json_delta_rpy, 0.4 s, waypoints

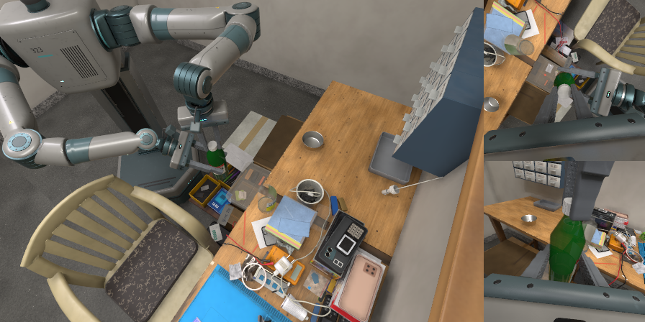R 543 470 145, 31 85 -42, 94 -34 -1, 61. L 540 458 255, 0 -1 -100, -5 -100 1, 31. Camera 998 509 884, -51 4 -86, 20 98 -7

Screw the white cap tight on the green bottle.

{"right": {"position": {"x": 0.2, "y": -0.9, "z": 0.7}, "rotation": {"roll": -0.2, "pitch": -0.2, "yaw": 0.0}, "grip": 0.40}, "left": {"position": {"x": 0.0, "y": -0.2, "z": -0.4}, "rotation": {"roll": 0.4, "pitch": 0.0, "yaw": -59.4}, "grip": 0.16}}
